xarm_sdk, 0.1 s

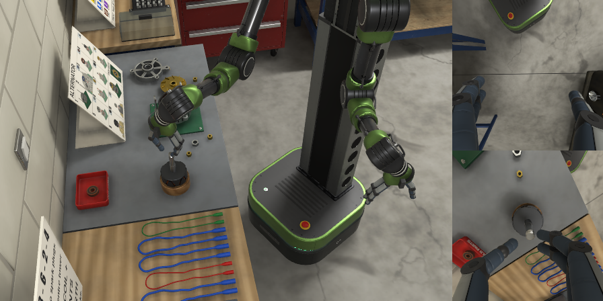R 665 -83 193, -2 4 -100, -49 87 4, 29, tips 0 -24 146, 12 23 147, -12 22 147. L 199 481 100, 0 0 -100, -81 59 0, 126, tips 0 75 145, 12 -74 147, -12 -74 147. Base. Camera 1175 893 1439, -40 -52 -76, -77 63 -3
right.set_servo_cartesian([665.3, -83.3, 193.1, 177.6, 0.2, -150.8])
right.set_gripper_position(198)
right.move_thumb(0.0, -24.0, 145.5)
right.move_index(11.5, 22.5, 146.7)
right.move_middle(-11.5, 22.4, 146.7)
left.set_servo_cartesian([198.5, 481.2, 99.9, -179.9, -0.1, -126.1])
left.set_gripper_position(850)
left.move_thumb(0.0, 75.2, 145.4)
left.move_index(11.5, -74.1, 146.5)
left.move_middle(-11.5, -74.1, 146.5)
base.move(0.0, 0.0, 0.0)

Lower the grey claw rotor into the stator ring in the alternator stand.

right.set_servo_cartesian([662.5, -82.0, 182.8, 177.6, 0.2, -150.8])
right.set_gripper_position(202)
right.move_thumb(0.0, -24.3, 145.7)
right.move_index(11.5, 22.9, 146.8)
right.move_middle(-11.5, 22.7, 146.8)
left.set_servo_cartesian([198.6, 481.2, 100.0, -179.9, 0.0, -126.1])
base.move(-0.1, 0.1, 0.0)
